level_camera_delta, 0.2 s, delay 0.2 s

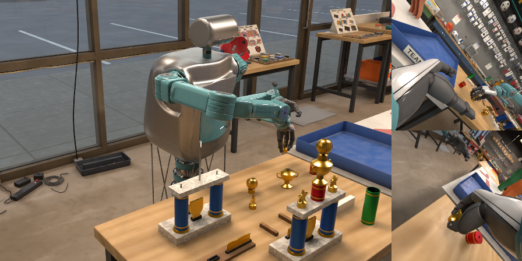R 372 700 1609, 0 100 0, 66 0 75, 18, tips 16 29 124, 21 62 125, 4 62 125. L 430 631 1903, -40 -3 -92, -91 -14 40, 96, tips 15 12 123, 21 -106 124, 4 -106 125. Base. Camera 781, 0 36 93, 100 -1 0

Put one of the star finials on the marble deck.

R463445466501464501485t501513496i499491497m501495498 L500500500
